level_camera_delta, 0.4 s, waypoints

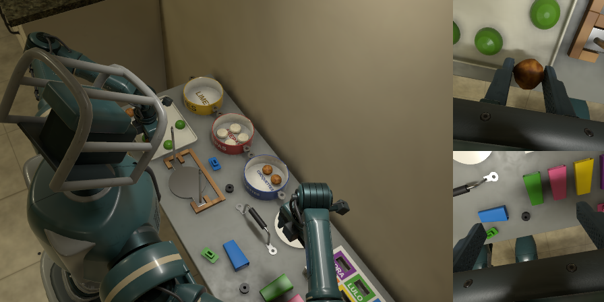R 206 968 461, 1 100 0, 50 0 -87, 110. L -201 1158 905, 0 100 1, 52 0 -85, 35. Base. Camera 1214, 3 80 60, 100 -4 0

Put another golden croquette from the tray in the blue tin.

R500500500 L525395504500506500499
